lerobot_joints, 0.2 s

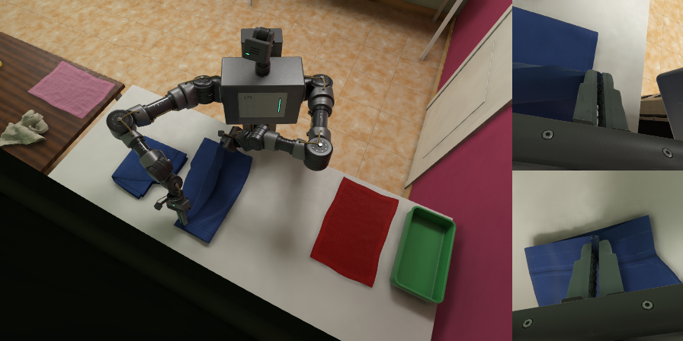R joints 104 58 -120 111 -41 -21 -10, 597 -361 38, 58 13 -80, -42 -80 -43, 5. L joints 98 -5 -91 115 -39 13 -73, 227 -183 147, -49 -54 -69, -86 45 26, 4. Torso joints 624. Base. Camera 973 -54 1272, -45 2 -89, 2 100 1
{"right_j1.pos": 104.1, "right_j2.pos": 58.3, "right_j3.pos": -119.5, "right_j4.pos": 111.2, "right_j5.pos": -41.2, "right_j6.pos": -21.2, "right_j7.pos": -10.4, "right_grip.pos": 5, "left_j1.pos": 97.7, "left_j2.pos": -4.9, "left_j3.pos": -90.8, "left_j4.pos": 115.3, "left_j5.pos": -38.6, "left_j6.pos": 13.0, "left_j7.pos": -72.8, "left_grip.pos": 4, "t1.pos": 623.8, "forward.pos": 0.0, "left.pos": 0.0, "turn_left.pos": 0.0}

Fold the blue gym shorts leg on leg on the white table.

{"right_j1.pos": 102.3, "right_j2.pos": 60.9, "right_j3.pos": -119.3, "right_j4.pos": 110.9, "right_j5.pos": -37.2, "right_j6.pos": -20.1, "right_j7.pos": -13.9, "right_grip.pos": 4, "left_j1.pos": 97.2, "left_j2.pos": -5.4, "left_j3.pos": -91.2, "left_j4.pos": 115.0, "left_j5.pos": -38.5, "left_j6.pos": 12.4, "left_j7.pos": -73.1, "left_grip.pos": 0, "t1.pos": 623.9, "forward.pos": 0.0, "left.pos": 0.0, "turn_left.pos": 0.0}
